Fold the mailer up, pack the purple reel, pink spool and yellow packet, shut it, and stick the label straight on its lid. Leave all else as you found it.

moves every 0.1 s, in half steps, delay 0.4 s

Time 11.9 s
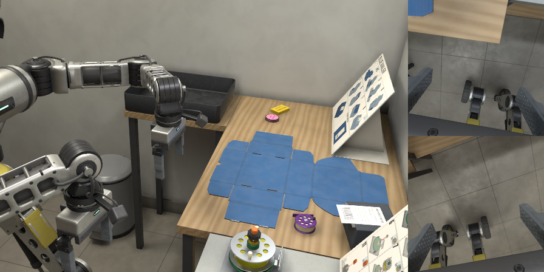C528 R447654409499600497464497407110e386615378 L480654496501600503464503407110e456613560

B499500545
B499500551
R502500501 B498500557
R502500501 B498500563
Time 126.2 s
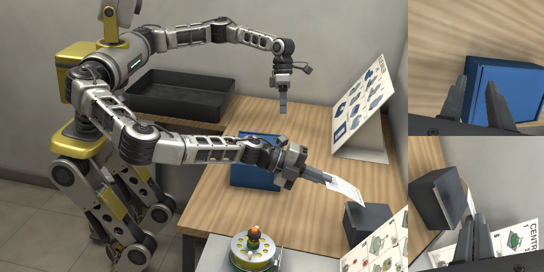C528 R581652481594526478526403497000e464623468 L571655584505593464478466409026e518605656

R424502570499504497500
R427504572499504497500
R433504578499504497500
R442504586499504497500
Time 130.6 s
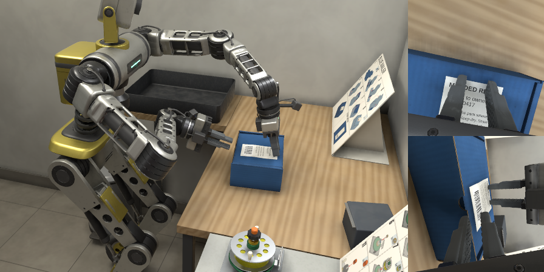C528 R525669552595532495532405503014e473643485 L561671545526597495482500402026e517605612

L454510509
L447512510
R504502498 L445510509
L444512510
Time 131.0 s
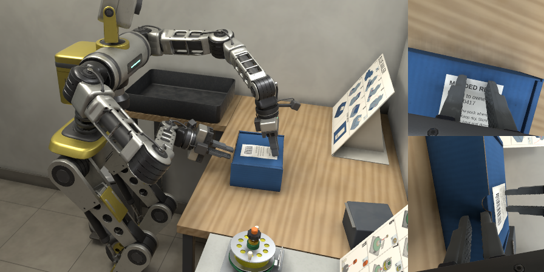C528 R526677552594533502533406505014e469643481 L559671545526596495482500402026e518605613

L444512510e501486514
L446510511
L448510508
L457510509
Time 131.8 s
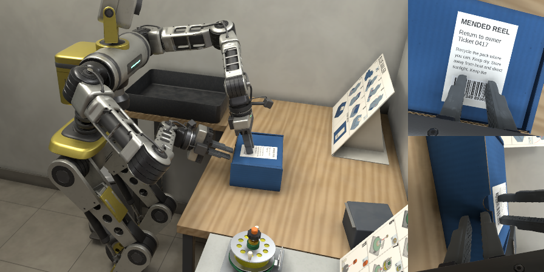C528 R526677552594533502533406505014e469644481 L540672549527596495482500402026e519599621

R474450500505500526500 L523426554502500508500
R482458498506500532517e512454488 L531444571503500514515e500476566
R488462500507500535500 L537456581504500517500e497484569
R488464500506498532500 L539458585504500517516e495490565
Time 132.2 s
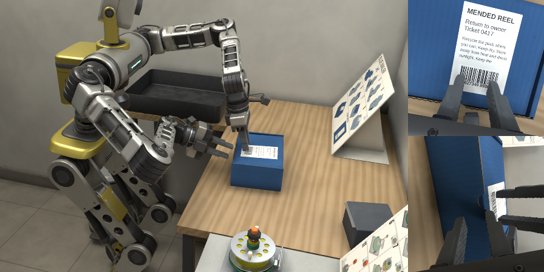C528 R525675552593536502536407504026e469642480 L537670551524597496482500402030e519598623

R491478499503498518500 L539462585503500518500e495496558
R497492501500500507500 L538460582504500517514e493496550
R500500500 L538462580502500515500e493494542
L533466572503500514500
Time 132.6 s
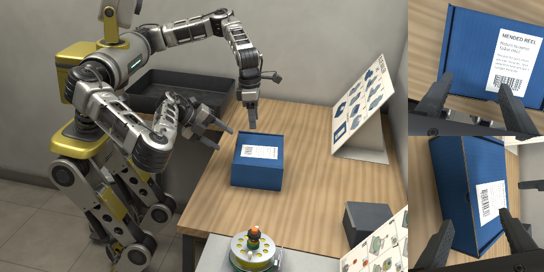C528 R520664552581559504559419500059e471633478 L545655568514599498482500402074e518592636

L520480543
L506494513501500503500
hold
hold
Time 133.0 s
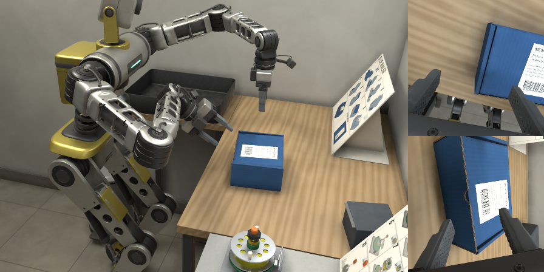C528 R519662552577564505564423500059e472630477 L553647586502600499482499402090e517591648

hold
hold
hold
hold
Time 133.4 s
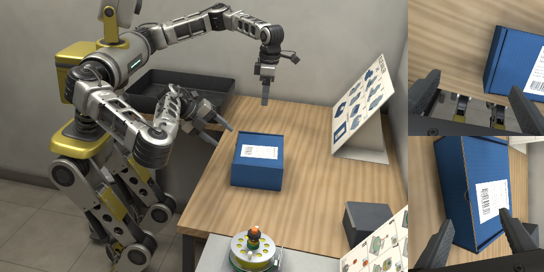C528 R519662551577563505564423500059e472630477 L555645589499600500481499402090e516591650

hold
hold
hold
hold
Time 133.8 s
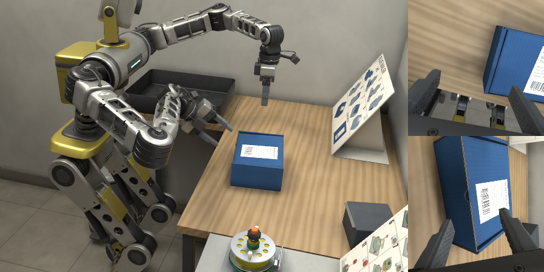C528 R519662551577563505564423500059e472630477 L555645589500600500482500402090e516591650

hold
hold
hold
hold
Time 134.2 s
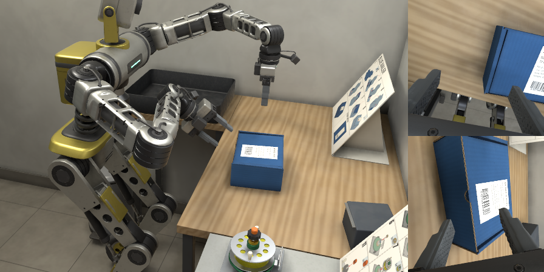C528 R519662551577563505564423500059e472630477 L555645589500600500482500402090e516591650

done
